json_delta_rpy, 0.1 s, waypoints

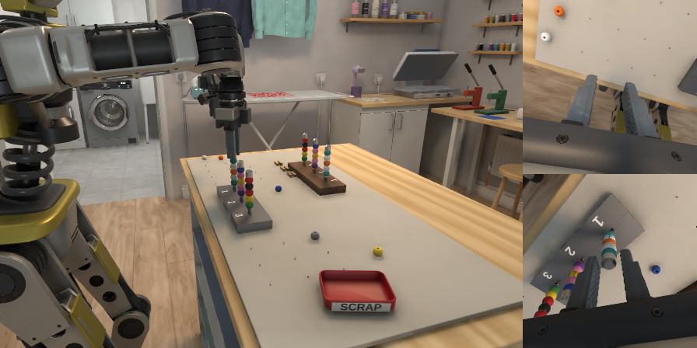R 416 85 957, 1 0 -100, 46 89 0, 25. L 396 323 1017, -1 0 -100, 17 -98 0, 30. Base. Camera 285 -800 1213, 21 92 -33, 97 -23 0

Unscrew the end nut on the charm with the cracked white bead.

{"right": {"position": {"x": 0.3, "y": 0.2, "z": 0.8}, "rotation": {"roll": 0.0, "pitch": 0.1, "yaw": -29.9}}, "left": {"position": {"x": 0.8, "y": -0.9, "z": 0.1}, "rotation": {"roll": 0.1, "pitch": -0.6, "yaw": -0.6}}}
